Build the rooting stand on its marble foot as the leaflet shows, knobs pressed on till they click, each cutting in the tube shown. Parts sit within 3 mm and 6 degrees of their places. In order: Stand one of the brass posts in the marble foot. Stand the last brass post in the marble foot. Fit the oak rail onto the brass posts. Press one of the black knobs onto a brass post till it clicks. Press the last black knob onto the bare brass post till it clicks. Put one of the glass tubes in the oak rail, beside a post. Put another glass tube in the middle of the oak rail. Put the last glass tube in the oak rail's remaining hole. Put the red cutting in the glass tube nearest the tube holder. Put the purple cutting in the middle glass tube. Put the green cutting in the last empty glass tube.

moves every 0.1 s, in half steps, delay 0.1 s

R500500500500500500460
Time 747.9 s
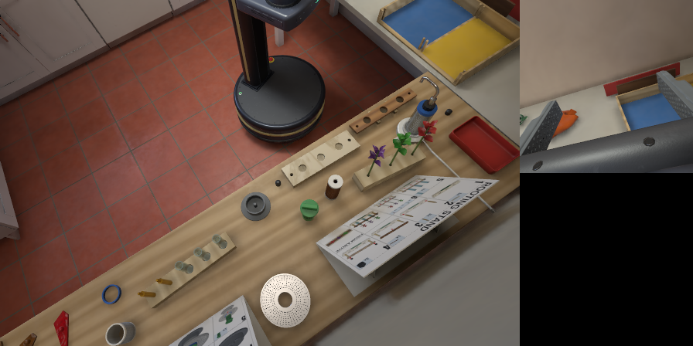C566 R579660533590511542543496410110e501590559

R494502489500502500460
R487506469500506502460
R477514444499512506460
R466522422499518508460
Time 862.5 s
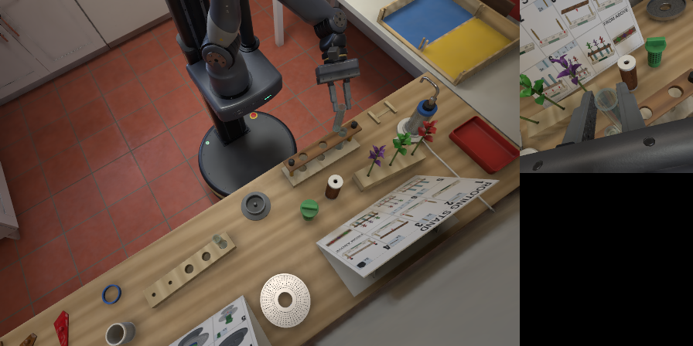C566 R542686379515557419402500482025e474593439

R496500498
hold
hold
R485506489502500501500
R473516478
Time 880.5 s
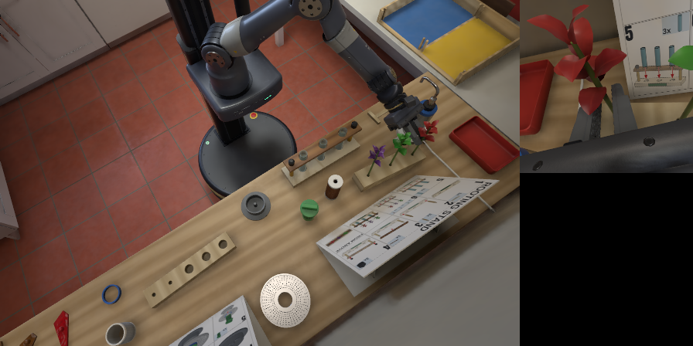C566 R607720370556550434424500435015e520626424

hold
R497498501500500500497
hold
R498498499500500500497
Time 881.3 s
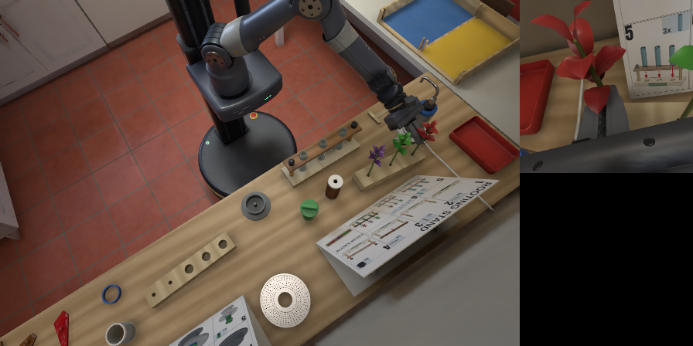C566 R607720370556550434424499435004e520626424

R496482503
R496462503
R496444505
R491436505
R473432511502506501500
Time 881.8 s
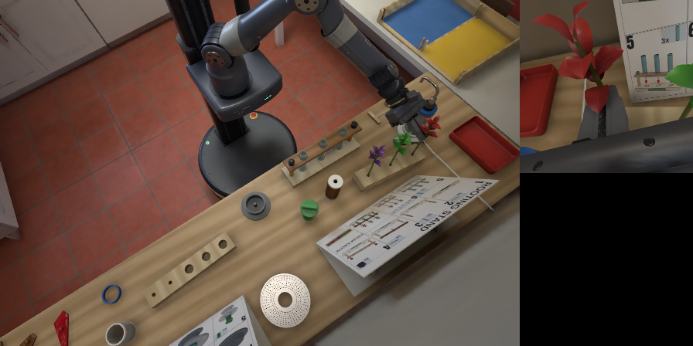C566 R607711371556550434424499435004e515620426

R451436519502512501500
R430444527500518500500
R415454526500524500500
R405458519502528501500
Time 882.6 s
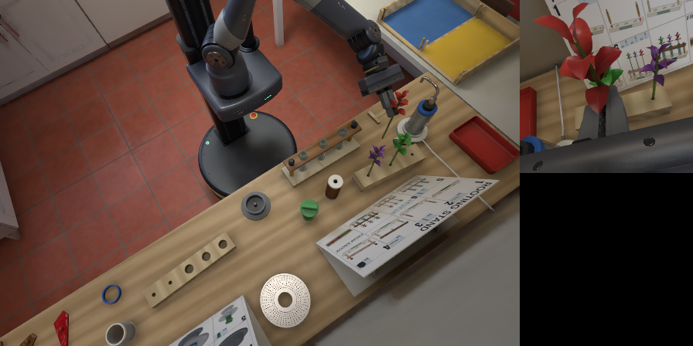C566 R573690376532552421407500462004e492600435

R395476468500534500500
R395478464502534501500
R396480467502532501500
R395486470502530501500
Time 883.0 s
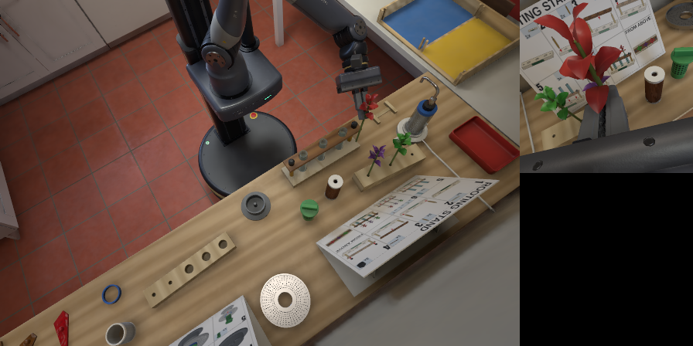C566 R551685370512553416401500486004e482596435

R394490476502526501500
R399494484500522500500
R408498490500518500500
R431502496502512501500
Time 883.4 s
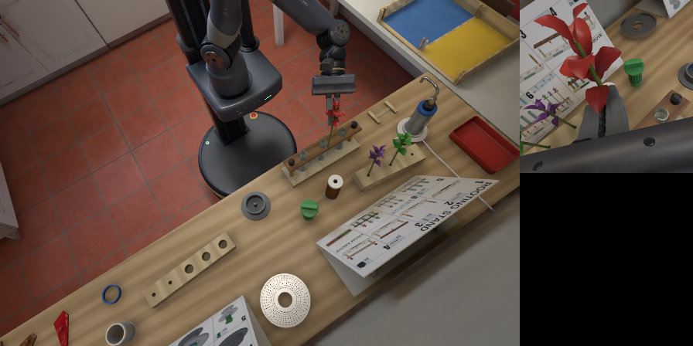C566 R529683365497554416400500504004e472593436

R453504500
R478502501500502500500
hold
hold
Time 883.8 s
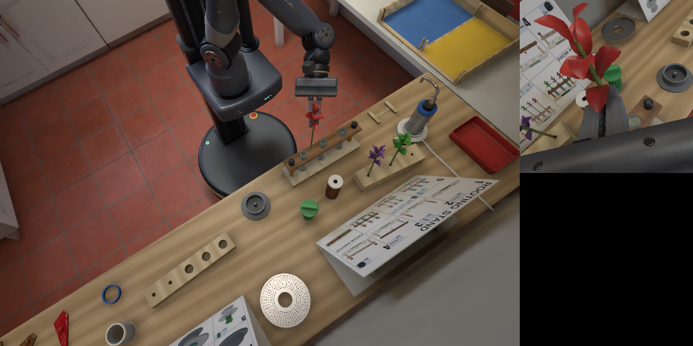C566 R521684365494554416400500508004e469592437

hold
hold
R485502491503500499500
R473504483505500498500
R469508481505500498500
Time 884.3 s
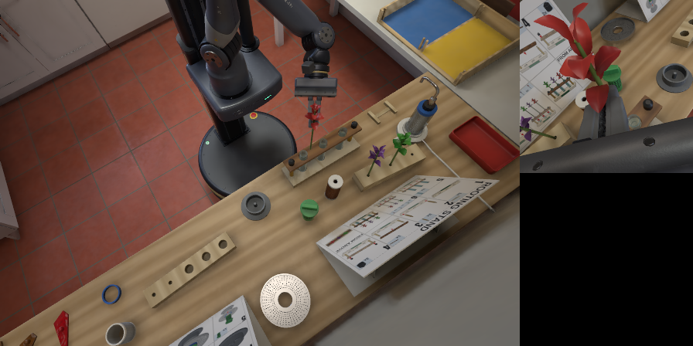C566 R519684364494555417400500508004e467592436

R475514484504500497500
R485522489
R495530496
R498544499
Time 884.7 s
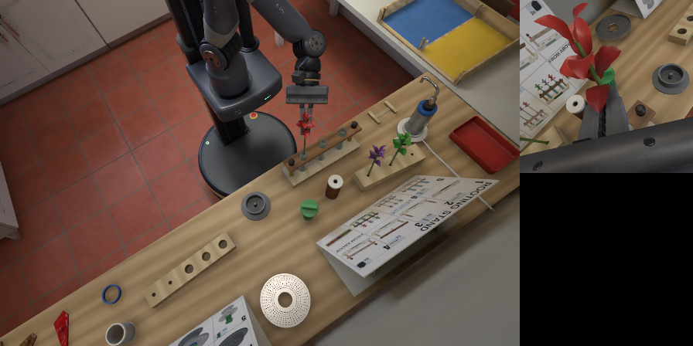C566 R515688361495557418400501508004e468592435

R497556501
R497562501
R500564500
R500566500
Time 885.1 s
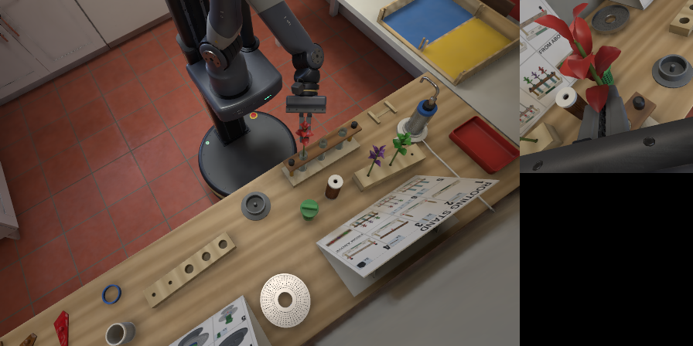C566 R515701361494557418400501508004e480596429

R500564500
R497550501
R497534501
R497524501
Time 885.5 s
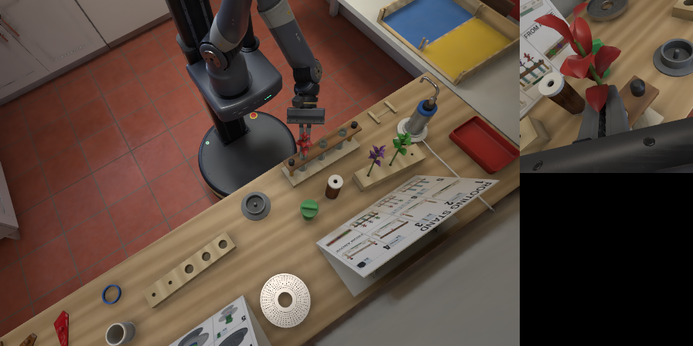C566 R515713361494557418400501508004e490602423

R498516499
R498508499
hold
hold
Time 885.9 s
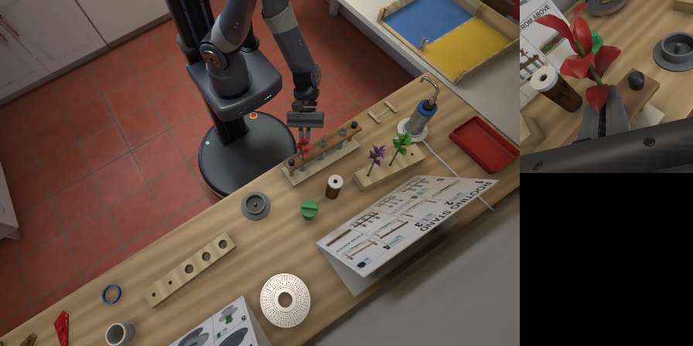C566 R515716361494557418400501508004e492603422

R497500501502500501520
hold
hold
hold
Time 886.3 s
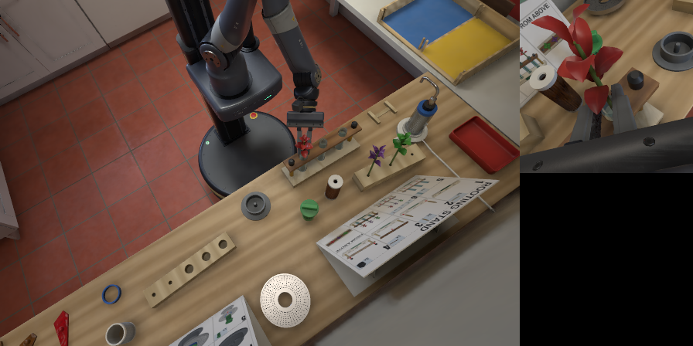C566 R515717361494558419400501508023e492603422

hold
hold
R500498509
R501498525
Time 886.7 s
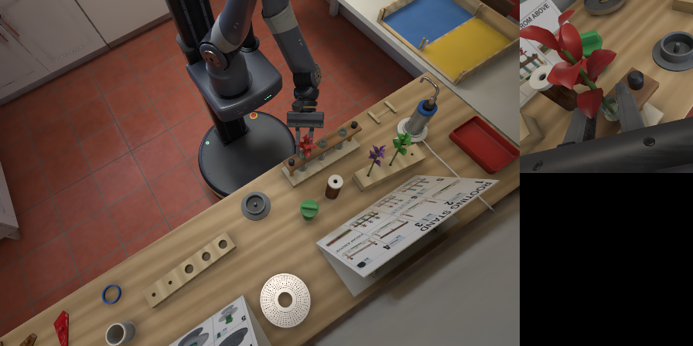C566 R515717361494558419400501508024e492603423

R503494546
R503492563
R508476568498492499497
R514452555498482499500
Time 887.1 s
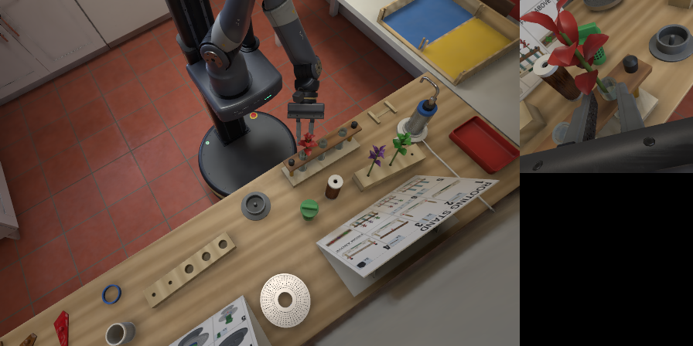C566 R516715372494558419400501507024e491600431

R520434534498474499500
R524424514497468501500
R537436491495470502500
R558456470494474499500
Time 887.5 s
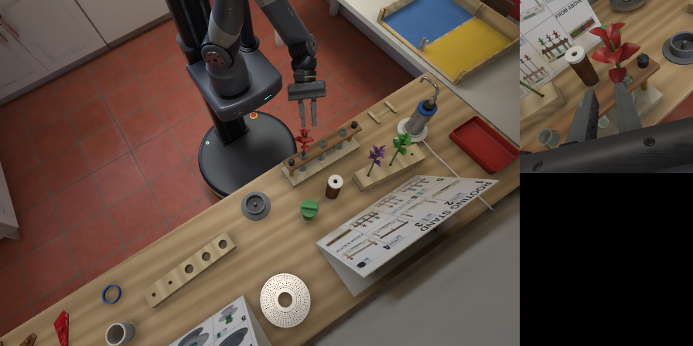C566 R521700379512556418401501486021e474593437

R573490462494478499500
R579528464494478499500
R583552470494474499500
R582562477496472498500
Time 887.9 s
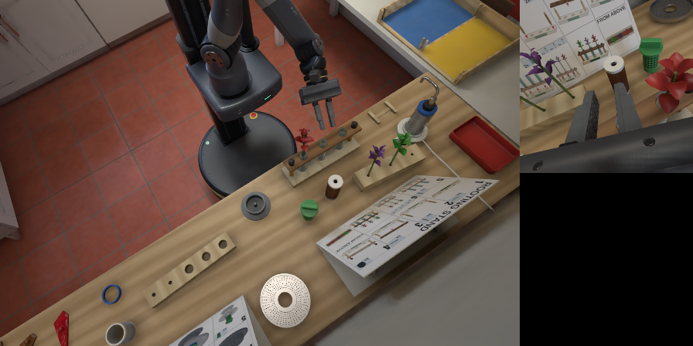C566 R538701371526552419405500469021e485598431

R579564482496472498500
R573562486498474499500
R561554489499476497500
R541538493499482497500
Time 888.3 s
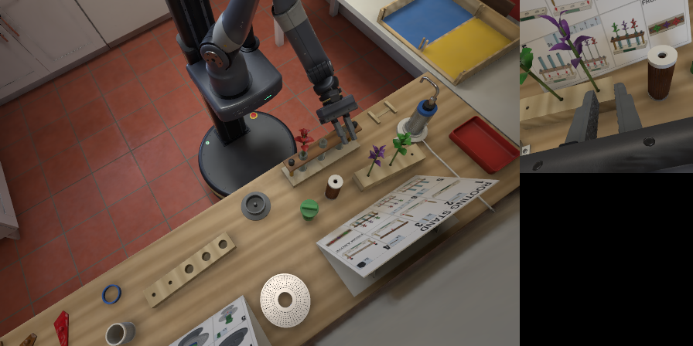C566 R554715367542550424413499451021e500608423

R521522497501490498500
hold
hold
hold
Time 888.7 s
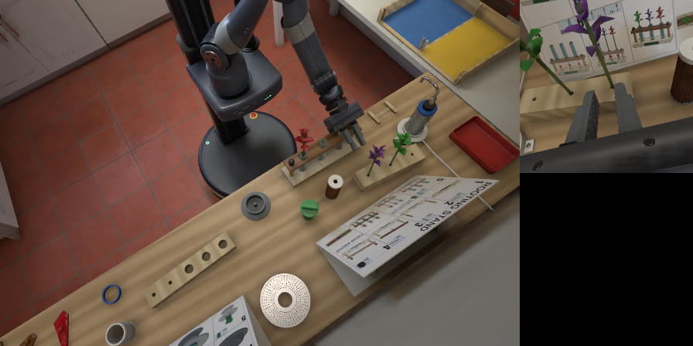C566 R559719366547550427416500446021e503610421

R505500489
R513502477
R522504464502500501500
R528504456
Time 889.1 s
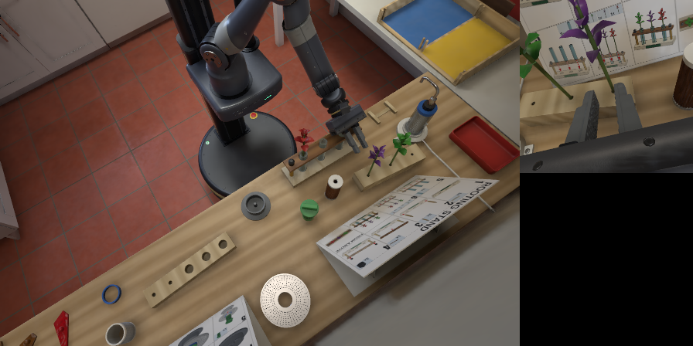C566 R562719362547550427416500446021e504612419

R528502456
R523502460
R516500470
R510500478
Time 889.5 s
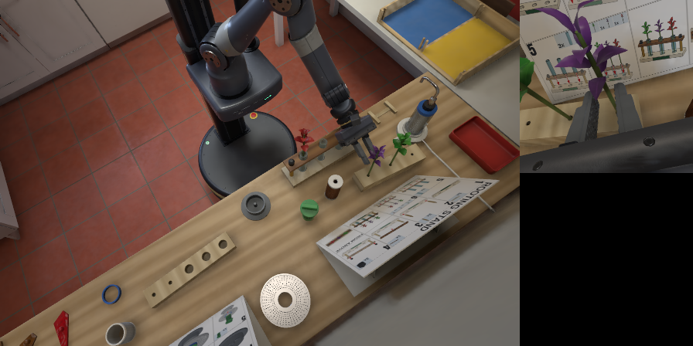C566 R567720353547551427416500446021e505615414

R505498489
hold
hold
R497498501500500500497
R498498499500500500496
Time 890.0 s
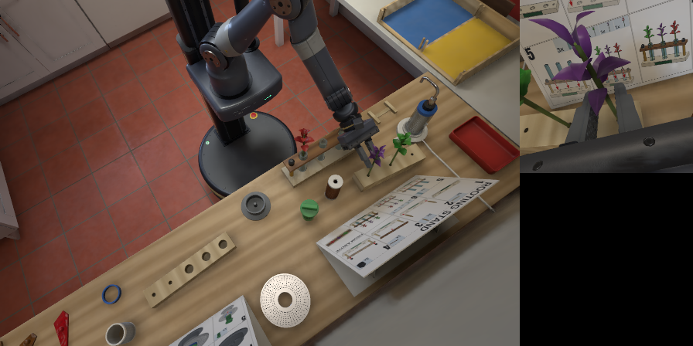C566 R568720352547551428416500446020e506615413

hold
R497498501500500500497
hold
R497498501501500498497
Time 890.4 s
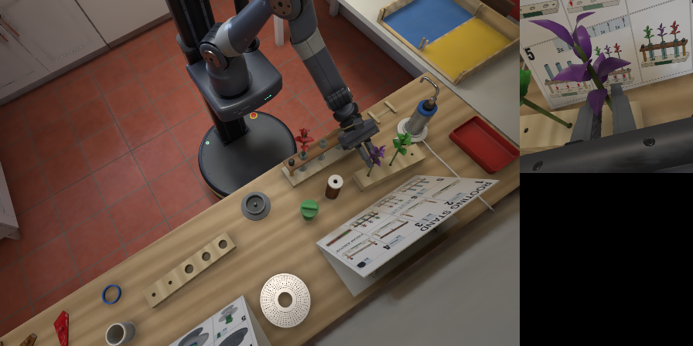C566 R568720352547551428416500446014e506615413

hold
R498500499500500500497
hold
R497498501500500500497
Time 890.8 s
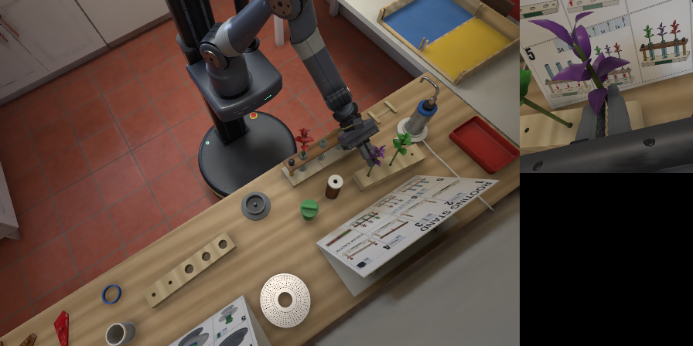C566 R568720352547551428416500446006e506615413

hold
hold
R497498501500500500509
hold
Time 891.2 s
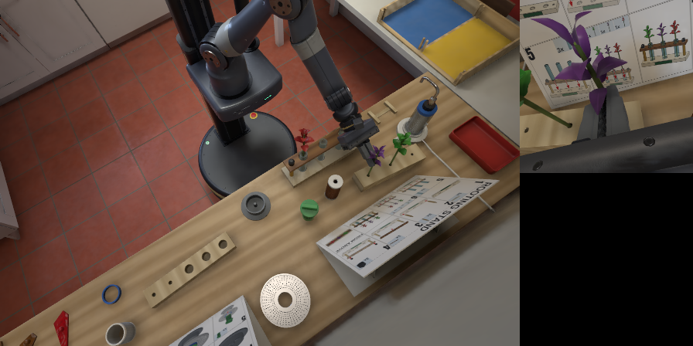C566 R568720352547551428416500446004e506615413

hold
hold
hold
R497484501
R497466501
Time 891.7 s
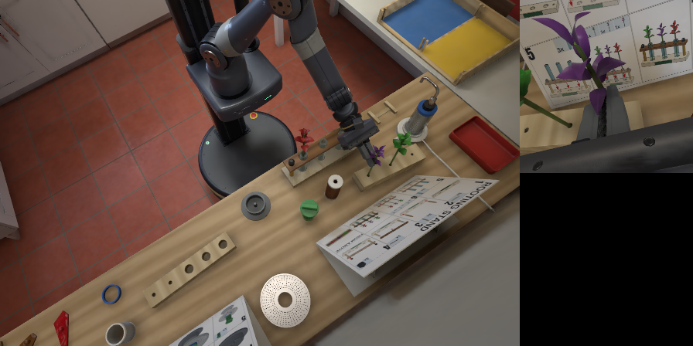C566 R568719352547551428416500446005e505615414

R496446503
R493436506
R479432517502506501500
R462436529502514501500
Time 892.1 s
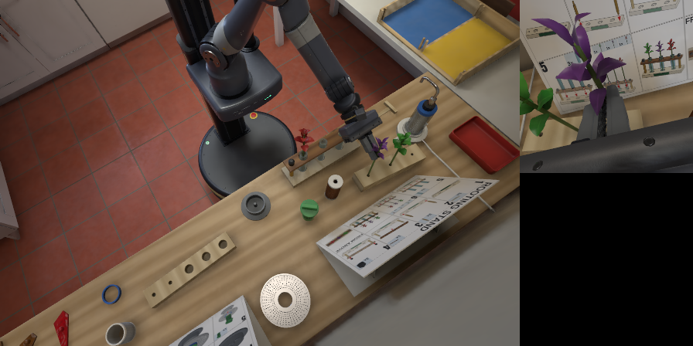C566 R567706353546551427415500447005e496606419

R447440541502520501500
R432446550502526501500
R426450554504528502500
R427452556504528502500
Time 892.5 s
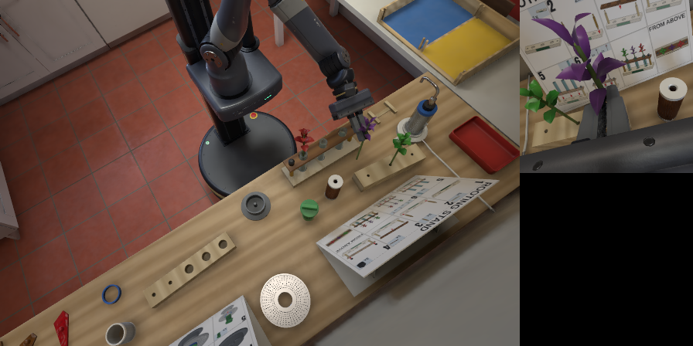C566 R554694364533553421407501462005e484597430

R431454553504528502500
R436458547502526501500
R451468534502520501500
R468480520502512501500
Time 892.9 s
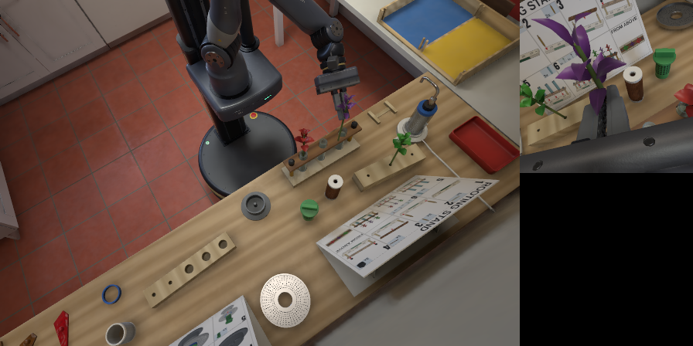C566 R541685374518554418402501479005e472593438

R485490508
R495496502499502502500
hold
hold
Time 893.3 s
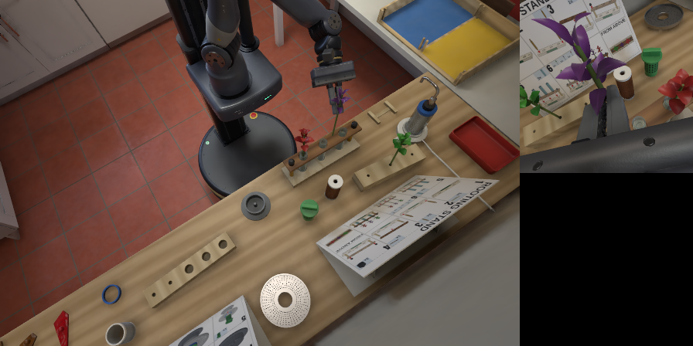C566 R539684375515554418402500482005e471592439

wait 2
R485502491503500499500
R471506482505500498500
R466508479505500498500
R468514483504500500500
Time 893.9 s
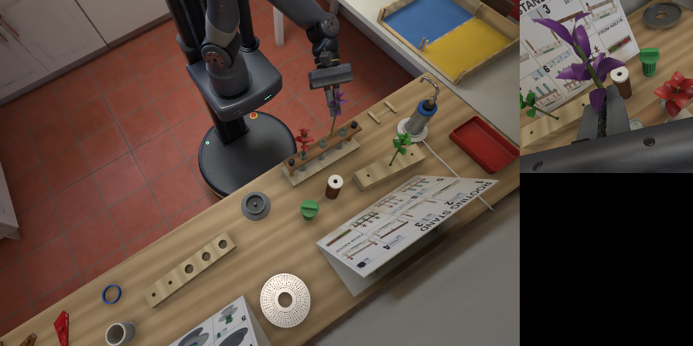C566 R535685373516556419402501482005e468592438

R479522488
R491528496
R498540499
R500554500
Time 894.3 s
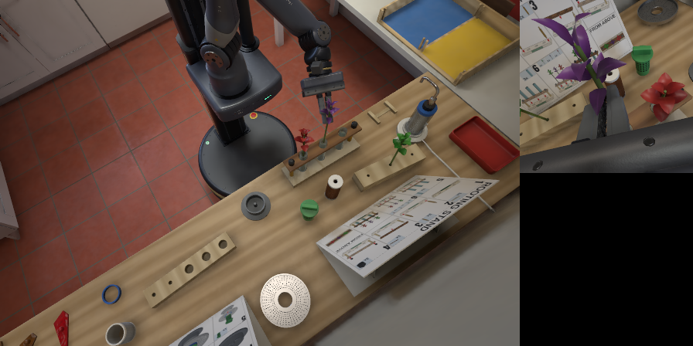C566 R532689371516558420402501482005e469592437

R500562500
R500568500
R497568501
R497566501
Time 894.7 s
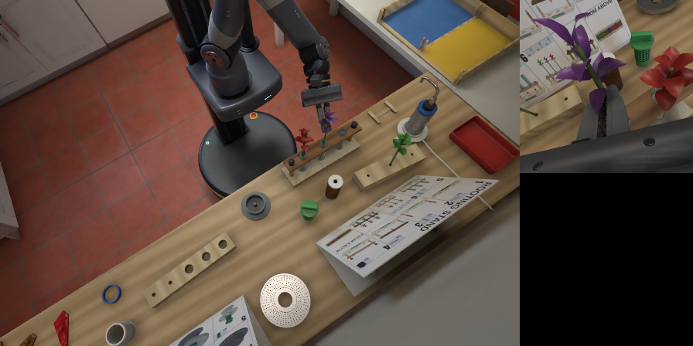C566 R532702371515558420402501482005e481596433

R498552499
R498536499
R497524501
R497516501
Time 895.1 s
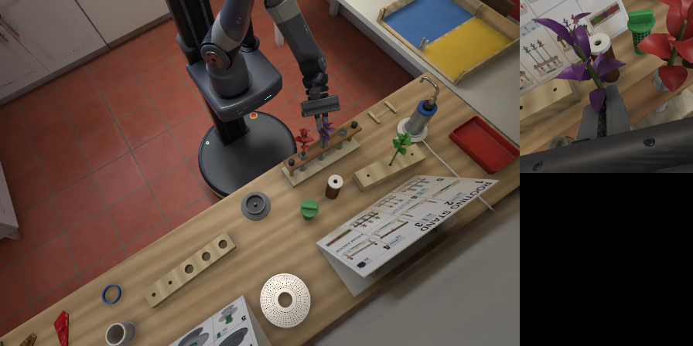C566 R532715371515558420402501482005e494602428

R498508499
hold
hold
R498500499500500500519
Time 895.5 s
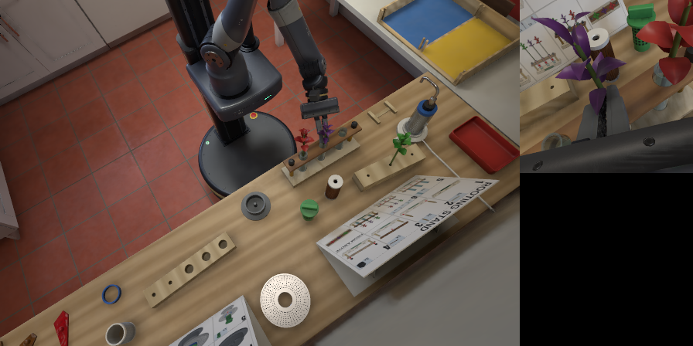C566 R532717371515558420402501482005e495603428

hold
hold
hold
hold
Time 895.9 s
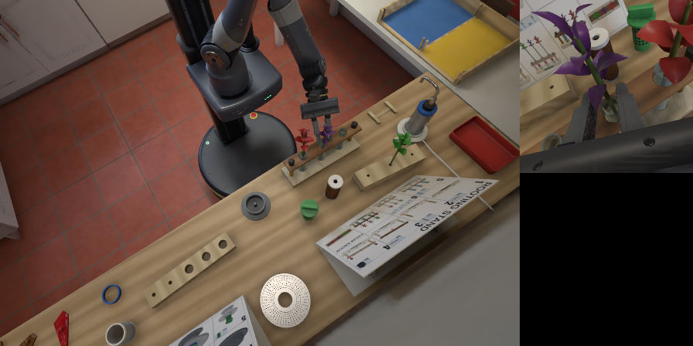C566 R532717371515558420402501482024e495603428

hold
R496498509
R493498525
R492496545
R490494564
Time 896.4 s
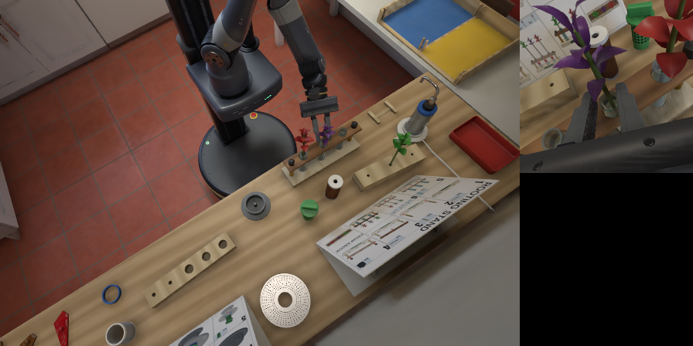C566 R531717375515557420402501482024e495602431

R508486563498500499497
R543478545496502498496
R573476519496502498500
R589480498494500499500
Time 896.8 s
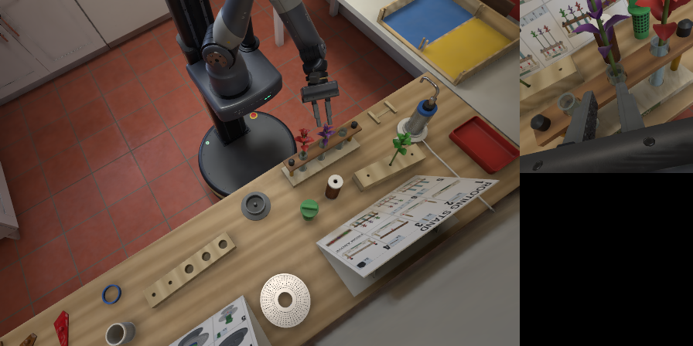C566 R535714386515556419402501482024e495602438

R598488484490498498500
R598500480488498497500
R597510477488496497500
R597518477490496498500
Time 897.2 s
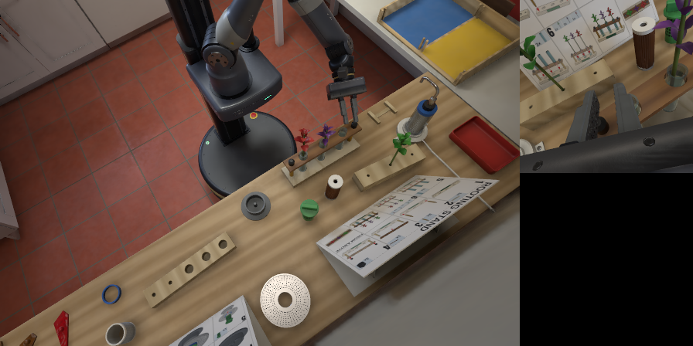C566 R559712383516550415402501482020e508611438

R592522479490498498500
R585524480491500496503
R571520485493500497500
R547514489496500498500
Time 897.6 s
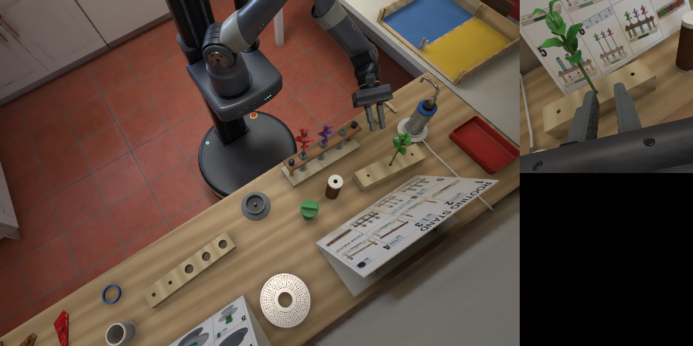C566 R578717379517543412402501481023e520623436

R527508495498500499500
hold
hold
hold
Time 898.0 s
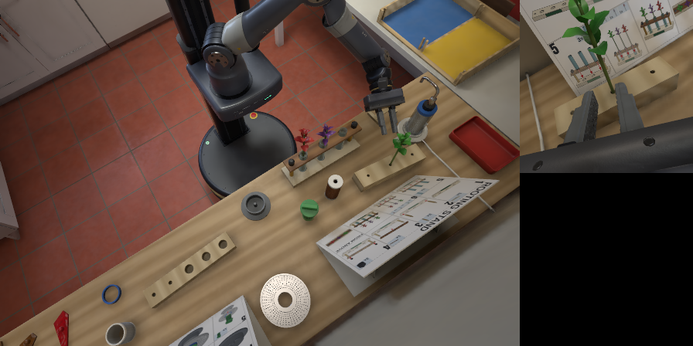C566 R584719378517542411402501482023e522626436

R498498499
R499498497
R500500487
R503502475501500498500
R506504459
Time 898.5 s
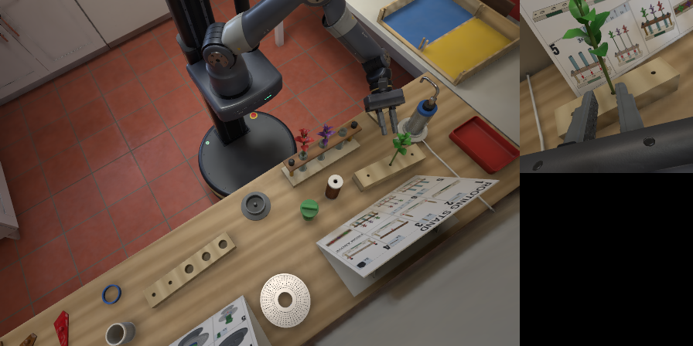C566 R584719376517542411402501482023e523626434

R510504447503500499500
R510504447
R506502454
R505500465
